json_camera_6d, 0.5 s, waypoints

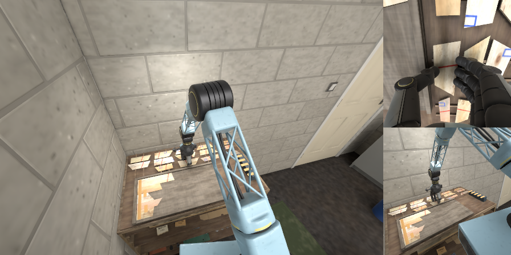R -30 244 1061, 0 79 61, -23 -59 77, 35, tips 0 -30 176, 30 28 178, 0 28 178, -30 28 178. Base. Camera 885, 0 -79 -61
{"arm": {"position": [-0.030, 0.244, 1.061], "rotation": [-0.973, 0.142, -0.182, -0.230, -0.593, 0.771], "gripper": 0.035, "thumb": [0.000, -0.030, 0.176], "index": [0.030, 0.028, 0.178], "middle": [0.000, 0.028, 0.178], "ring": [-0.030, 0.028, 0.178]}, "base": [0.000, 0.000, 0.000]}

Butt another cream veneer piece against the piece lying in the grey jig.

{"arm": {"position": [-0.034, 0.231, 1.019], "rotation": [-0.973, 0.143, -0.181, -0.230, -0.629, 0.743], "gripper": 0.020, "thumb": [0.000, -0.025, 0.174], "index": [0.030, 0.025, 0.177], "middle": [0.000, 0.025, 0.177], "ring": [-0.030, 0.025, 0.177]}, "base": [0.000, 0.000, 0.000]}
